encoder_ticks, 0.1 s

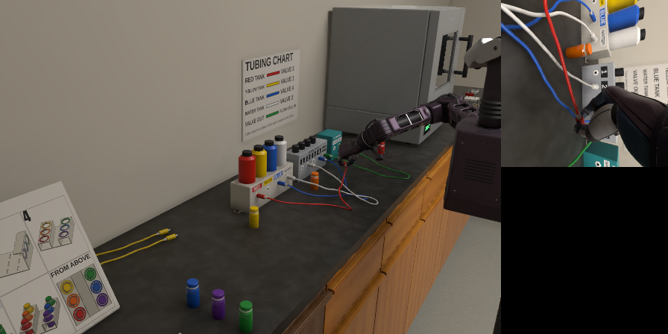R joints 96 64 -109 119 36 -60 30, 527 -266 61, 30 -50 -81, 84 54 -2, 2, tips 13 29 104, 14 51 105, 5 37 54, -8 35 48, -18 35 44. Torso joints 713. Base. Camera -96 1279 653, 52 -78 -35, -83 -56 1
3144,2777,805,3403,2462,1370,2384,2,13,29,104,14,51,105,5,37,54,-8,35,48,-18,35,44,713,0,0,2048

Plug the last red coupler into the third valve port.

3165,2796,794,3364,2554,1492,2227,0,14,36,102,15,43,103,5,38,53,-9,36,48,-18,35,43,713,0,0,2048
